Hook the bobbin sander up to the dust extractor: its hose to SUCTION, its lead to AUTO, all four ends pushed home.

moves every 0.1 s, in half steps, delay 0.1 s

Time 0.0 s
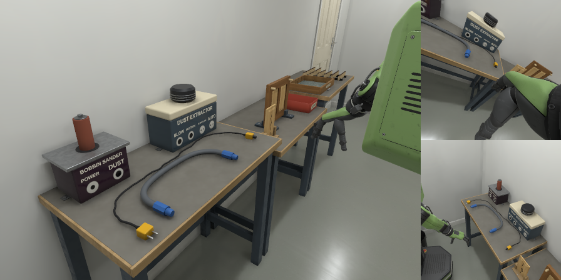C526 R598605460500600500445500584096t515488623i521606624m504606625r487607622e655497447

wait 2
Ri501500500r500489501
Ri502500500m501500500r500458494
Ri502500500m502500500r502437467
Rm502500500r503450448
Rr502478458
Rr501496479
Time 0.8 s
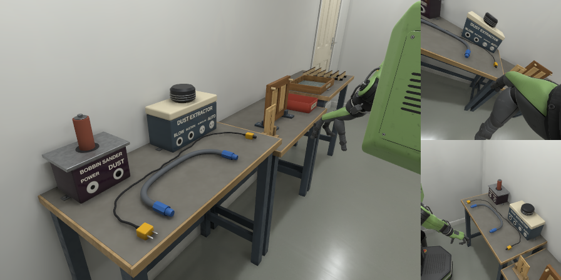C526 R598605460500600500445500584096t515488623i523605624m506606625r489543591e655497447

Rr500499493
Rt500501500i500498501m500499500r500500495
R497500503498494500500t500509501i500488501m500491500r500501496
R494502509496486501500t500511501i500486501m500488500
R491502514494478501500t500514501i501489500m500488500
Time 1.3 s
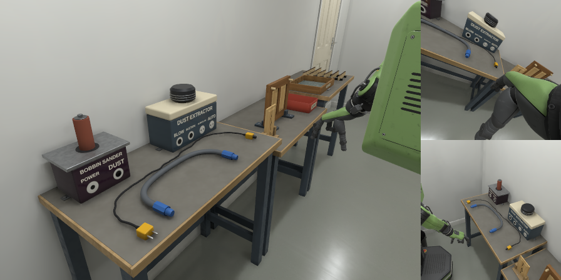C526 R598605460500600500444500583096t515490624i523601626m506604625r490540567e655497447

R490502518491468502500t500512500i501490500m500488500
R491498523489460504500t500513500i500489500m500488500
R495494523487456503500t500506500i500490500m500488500
R501488523487452503500t500506500i500496500m500495500
R508482520487450505500t500504500i500498500m500496500
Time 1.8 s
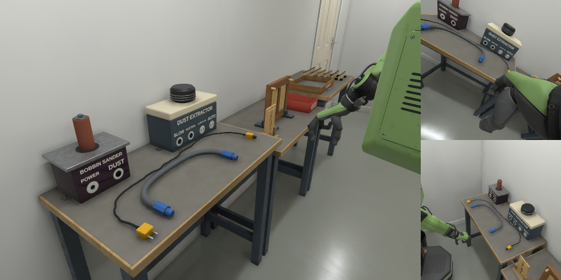C526 R596605465500600491421505561058t515510624i524581626m506583625r490540566e657496446

R515476518486450507500t500512499i499494499m500495499r500500499
R521472515487450505500t500502500i500499500m500498500r500500501
R526466514487448505500t501510499i500495499m500495499r500500499
R530462511487448505500t500496500i500503500m500502500r500500501
R535456510487446505500
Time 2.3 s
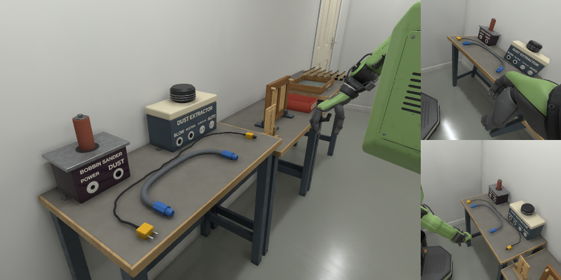C526 R601598470502598479402506518045t515518624i524577625m506578625r490540566e655494446

R539452509485446505500
R539452507485448505500
R536456506487452505500
R529462507489462504500
R522472503489472504500
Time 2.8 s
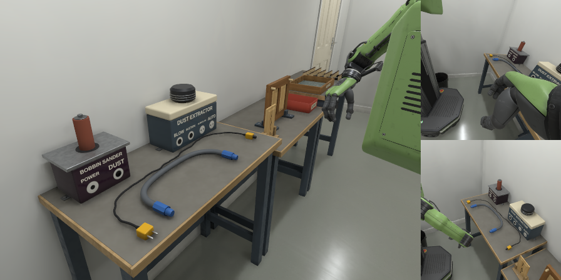C526 R611586472509595470405499470050t515514624i523580625m506580625r490540566e647492449

R514482501493482503500
hold
R500498500
hold
hold
B503500504
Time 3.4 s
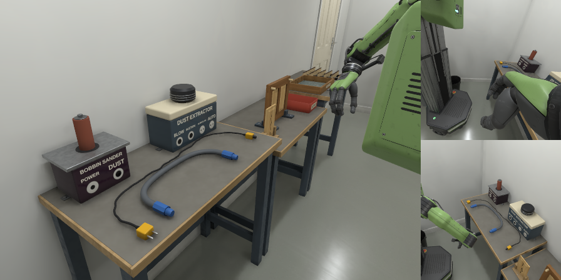C526 R615582473511594467410495457051t515514624i523580625m506580625r490540566e644493450

B511500515
B522501530
R493502505 B533501545
R489502506498498498500 B542502555
R491502504 B549503564
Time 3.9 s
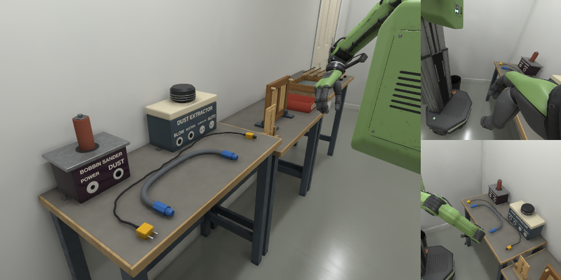C526 R600581480513594468414495450051t515514624i523580625m506580625r490540566e630493461

B554503571
B556504572
B555504572
B551503568
B546503560
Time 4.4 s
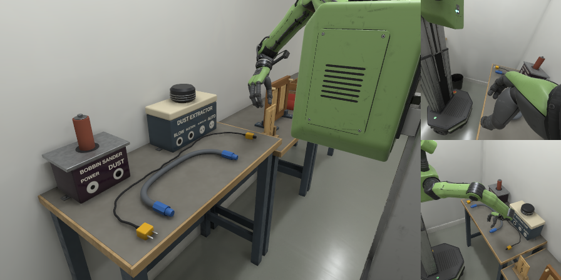C526 R542582500522594473430496428051t515514624i523580625m506580625r490540566e577493488

B539502552
B530502539
B520501525
B509501511
R508498500
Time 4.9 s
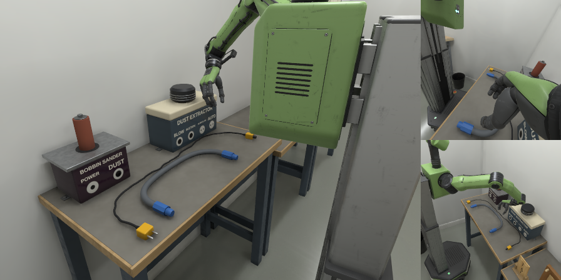C526 R501582504527593477444496417051t515514624i523580625m506580625r490540566e538493498

hold
hold
hold
hold
hold
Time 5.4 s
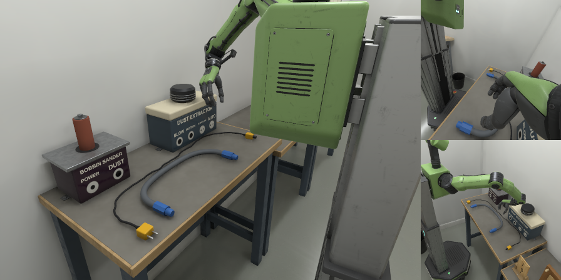C526 R502582504527594477444496417051t515514624i523580625m506580625r490540566e538493499

hold
hold
hold
B500500500
R500506500
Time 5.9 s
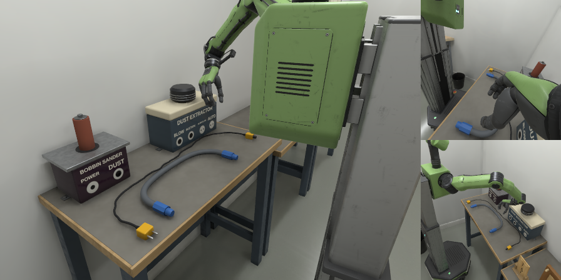C526 R502582504527594477444496417051t515514624i523580625m506580625r490540566e538493499

R500516500e500518500
R500530500e500532500
R498542500e500542500
R498550500e498546500
R500556500e498548502
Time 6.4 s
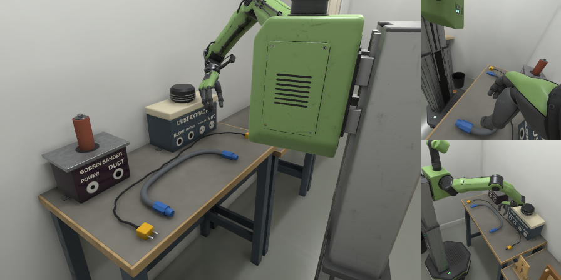C526 R502588504527594477444496417051t515514624i523580625m506580625r490540566e538499499

R500552500e498548500
R498546500e500544500
R498546500e500544500
R498548500e500546500
R498546502e500544500
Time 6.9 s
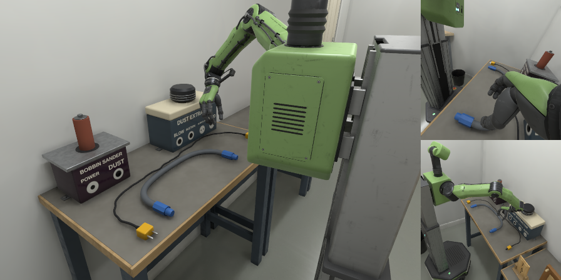C526 R502602504527594478444496417051t515514624i523580625m506580625r490540566e538512499

R498544502e500544500
R498546500e500544500
R498544500e500544500
R498544500e500544500
R498540502e500542500
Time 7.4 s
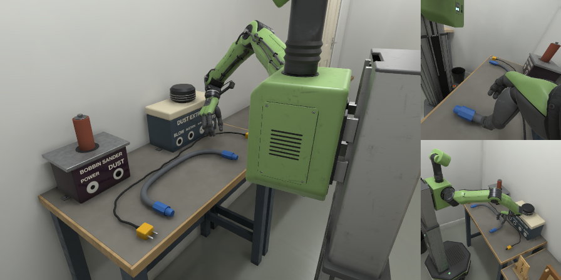C526 R502614504527594478444496417051t515514624i523580625m506580625r490540566e538524499

R500530500e502538498
R500516500e502522500
R500506500
hold
hold
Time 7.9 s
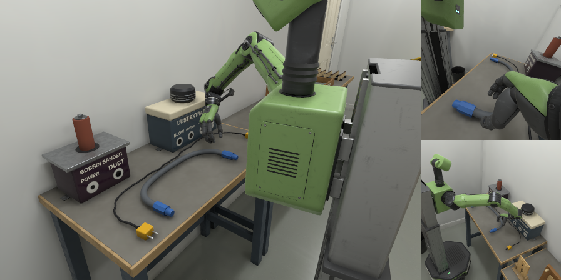C526 R502621504527594477444496417051t515514624i523580625m506580625r490540566e538532499

hold
R505522495502500500500t500504500i500497500m500497500
R510542492t500506500i500495500m500496500
R512550492504500501500m500496500
R510546494506500501500i500496500m500496500
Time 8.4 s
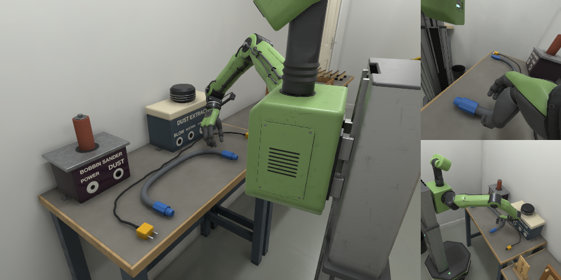C526 R503627503527594479444497417043t515518624i523576625m506577625r490540566e538533499

R508540493506500501500t501510498i500495499m500495499r500500499
R505532495t500501500i500498500m500498500
R505524495504500501500t500502501i500496501m500496501
R505516497t500506500i500497500m500496500
R502506498t502527492i499487497m500487496r500500497
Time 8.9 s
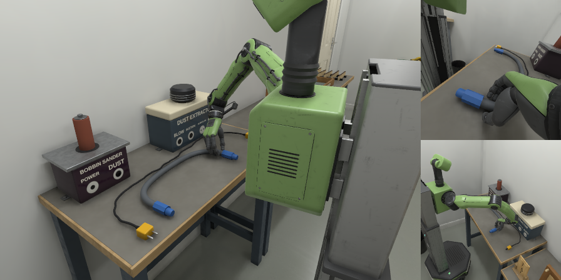C526 R505635502526595483444500417033t515523624i523571626m506571625r490540566e537537500

Rt500505499i500496499m500497499r500500501
Rt499493502i501502501m500502502r500500501
Rt501513497i499494499m500494499r500500501
Rt504534485i498483494m499483493r500500497
Rt507548471i497474489m499475487
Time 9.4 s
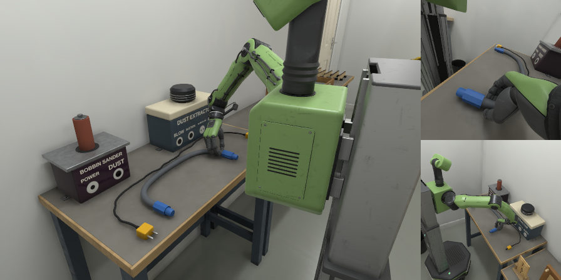C526 R505636501526595483444500417020t515531624i523567625m506567625r490540565e537537500

Rr500500497
Rt507545472r500500497
Rm500475488
Rt506545472i495474490m500474488r500500497
Ri495473489m500473487r500501497
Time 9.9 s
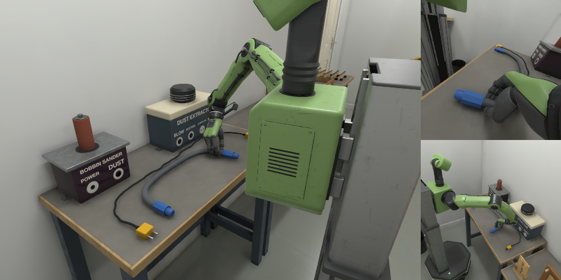C526 R505636501526595483444500417018t516534623i525566625m504567625r490540561e537537500

Rt507545472
Ri499472489r500501498
Rr500501498
Ri503472489
Rr500501499
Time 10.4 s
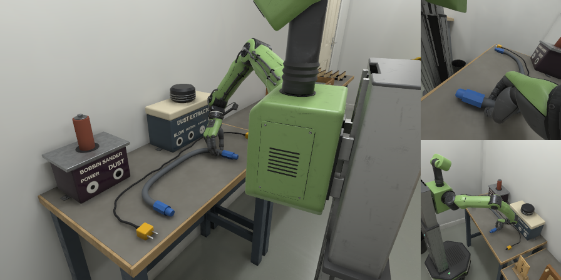C526 R505636501526595483444500417018t515534623i516566625m507567625r490542557e537537500

R498498500t507546471r500501499
R500488500i501472488m496472486e500488500
R500474500m496472486e500472500
R500462498t505547471i498471488e502462500
R500452498t503548470m494471485e502456500
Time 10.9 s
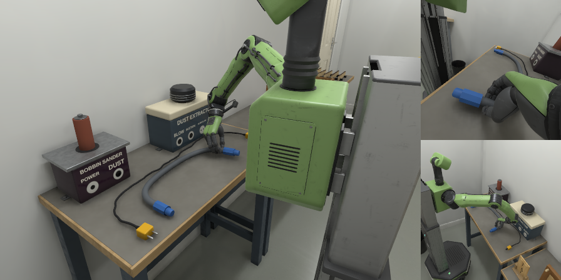C526 R505632502526595483444500417018t521533623i528565625m510567626r490543555e537535500

R500444498e502452500
R500446500e502452500
R502450500e502454500
R502454498e500456500
R502456498e500456500
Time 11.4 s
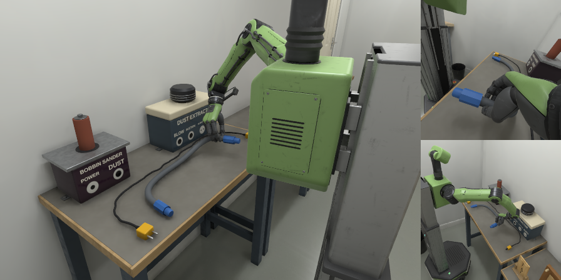C526 R505618502526595482444499417018t521533623i528565625m509566626r490543555e538522500

R502454498e500456500
R500452500e500456500
R500450500e500454500
R502454498e500456500
R502456498e500456500
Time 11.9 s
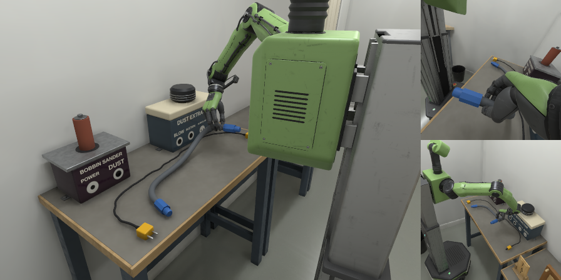C526 R505606502526595482444499417018t521533623i528565625m509566626r490543555e538509500

R502454498e500456500
R500452498e500454500
R500452498e500454500
R500456498e500456500
R502466500e498460500
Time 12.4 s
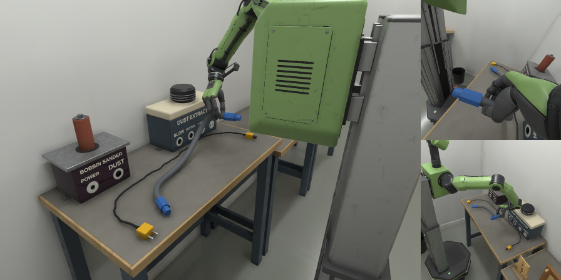C526 R505594501526595482444499417018t521533623i528565625m509566626r490543555e538497500

R502478500e498472500
R500490500
hold
hold
hold
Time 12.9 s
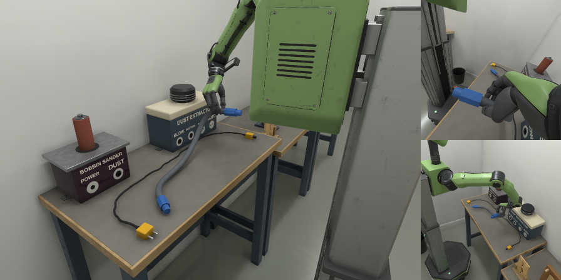C526 R505590501526595483444500417018t521533623i528565625m509566626r490543555e537491500

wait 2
B493500508
B481500523
R501496496 B467499542
B456498557
R504494493502500500500 B449497565
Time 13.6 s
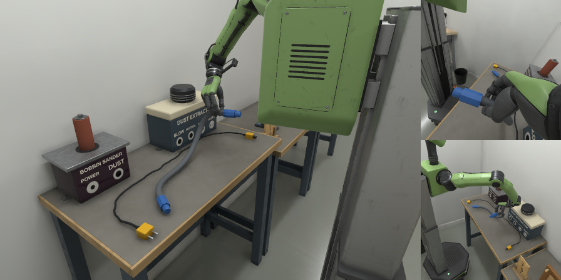C526 R504590496527595484449500414018t521533623i528565625m508566626r490543555e536491496

R501498496 B446497567
B448497565
B454497558
B464498545
B477499528
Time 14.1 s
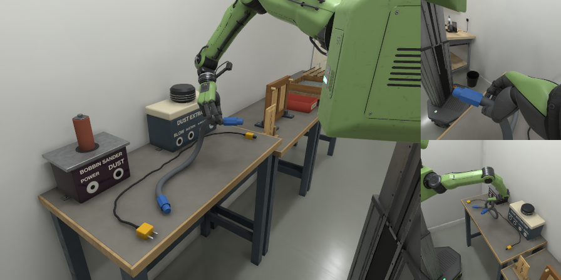C526 R502590471530595492471500404018t521533623i528565625m508566626r490543555e533491480

R497502503
hold
hold
hold
hold
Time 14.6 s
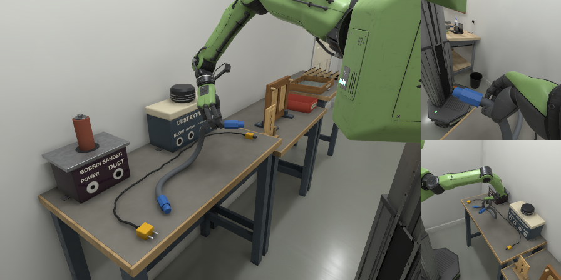C526 R502590467530595493476500403018t521533623i528565625m508566626r490543555e533491476

hold
hold
hold
R498506500502510500500
R498512498505522503500
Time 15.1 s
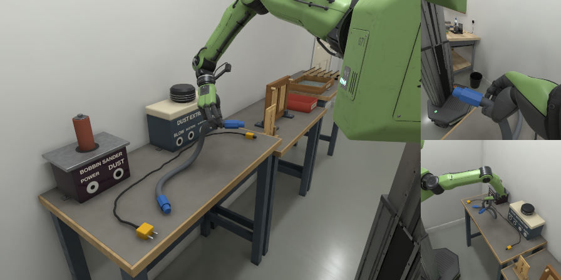C526 R502590467530595493476500403018t521533623i528565625m508566626r490543555e533491476

R499520496507532508500
R497526495507540508500
R495530497507550508500
R493534496507556508500
R493534494504558509500
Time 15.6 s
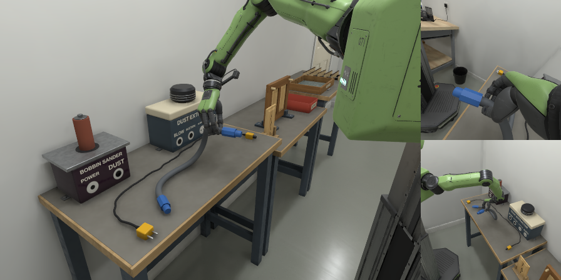C526 R501596466523597490446503416018t521533623i528565625m508566626r490543555e543493482

R493532494502558509500
R493528496502558509500
R495528497503558507500
R497524497503558507500
R500522498503558507500
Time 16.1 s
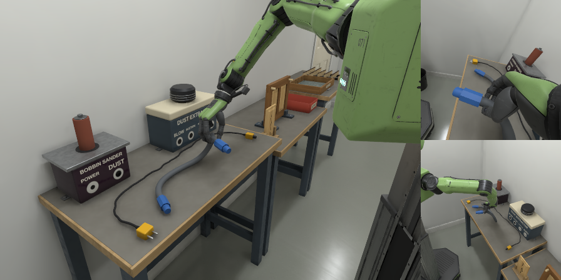C526 R499605464508598484410500456018t521533623i528565625m508566626r490543555e559500488

R504518501502558509500
R506514501504558509500
R509508504505558507500
R513504507505558507500
R518500510505558507500
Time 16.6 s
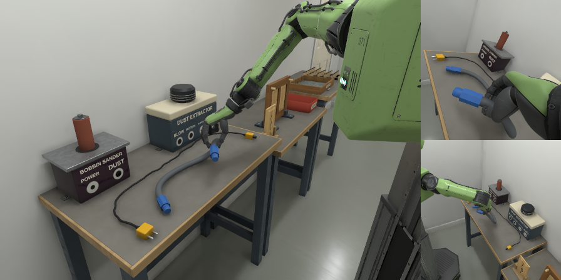C526 R499609465493599486401494509018t521533623i528565625m508566626r490543555e574511491

R526494512505558505500
R531486515507558506500
R535482518509556506500
R540478521509556506500e545546490
R544474522509558506500e542546487
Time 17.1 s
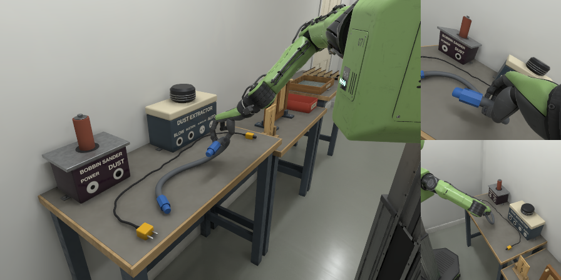C526 R506607468482598498420487559018t521533623i528565625m508566626r490543555e586522490

R551468521509558506500e534540487
R552466522509558506500e528540486
R552464524508558508500
R548466525508558508500
R536466531508558510500
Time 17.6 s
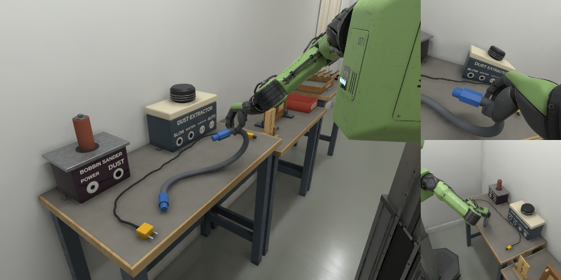C526 R519598475479597516463477590018t521533623i528565625m508566626r490543555e595533486

R518470537505556513500
R489482551502556517500
R463496566500554518500
R439508579494548517500
R426516586491544514500
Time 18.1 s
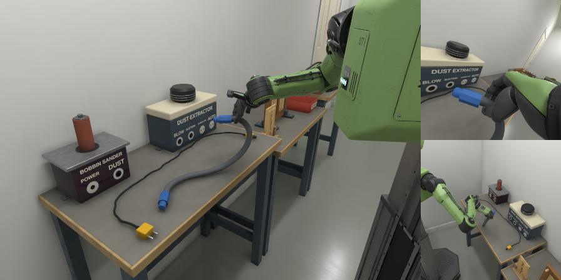C526 R520593487479593530516473595018t521533623i528565625m508566626r490543555e595555477

R419518589487542511500
R421514587483542511500
R431510579482540508500
R444506566483534504500
R461502549485524503500
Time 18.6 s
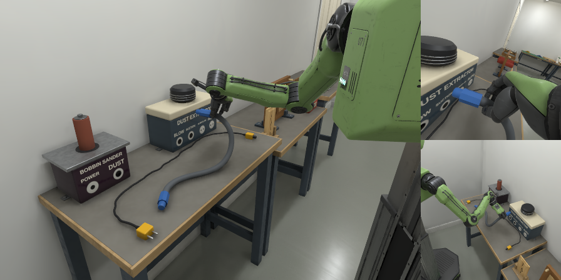C526 R500597509481595525555490583018t521533623i528565625m508566626r490543555e568569469

R474498535489518502500
R487498520
R496498507500502502500
hold
hold
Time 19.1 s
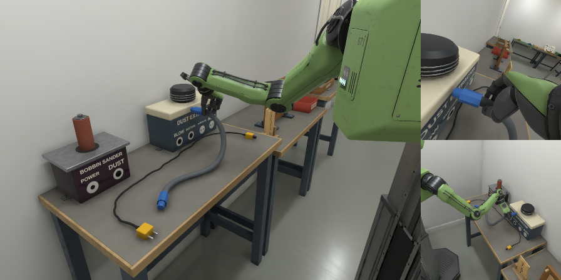C526 R493598516482597518566498575018t521533623i528565625m508566626r490543555e555567467

hold
hold
R500506500e500508500
R500520498e500520500
R500534498e500534500
R500544500e500542500
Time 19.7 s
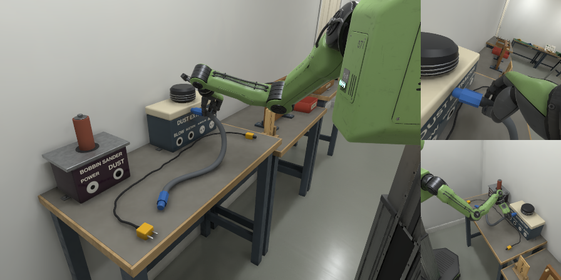C526 R494600516482597518566498575018t521533623i528565625m508566626r490543555e556569467

R500552500e500546498
R500550500e500544498
R500544498e500542500
R500540498e498540500
R500538500e498540500
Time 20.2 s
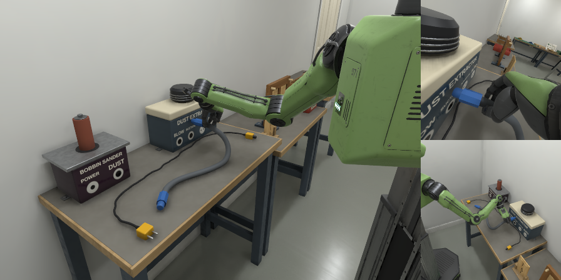C526 R494613516482597518566498575018t521533623i528565625m508566626r490543555e556580467

R500538500e498540502
R498538500e498542500
R498540498e498542500
R500542498e500542500
R500540500e500540500
